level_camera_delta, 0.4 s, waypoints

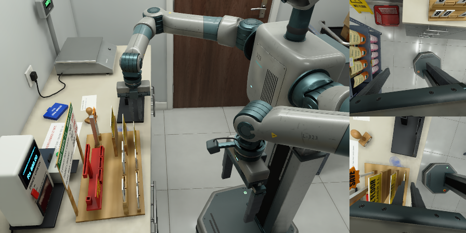R -157 802 956, 0 100 0, 99 0 11, 20. L 171 653 456, 0 100 0, -27 0 96, 128. Base. Camera 937, 1 64 77, 100 -1 0

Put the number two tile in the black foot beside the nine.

R510508323500496500500 L500500499500500500500 B500500500
